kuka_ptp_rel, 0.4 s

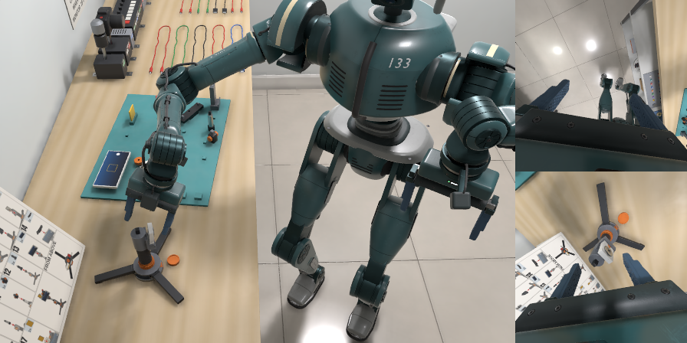R joints 60 43 -55 92 48 -98 16, 558 -297 179, 27 -21 -94, -31 91 -29, 76. L joints 129 57 -107 112 -65 98 -127, 387 253 373, 0 0 -100, 0 -100 0, 110. Torso joints 396. Base. Camera 1003 269 1025, -59 -37 -71, -53 85 0

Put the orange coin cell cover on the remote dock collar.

R: PTP_REL {A1 6.24, A2 -3.91, A3 0.40, A4 -17.35, A5 13.50, A6 -4.09, A7 -30.73}
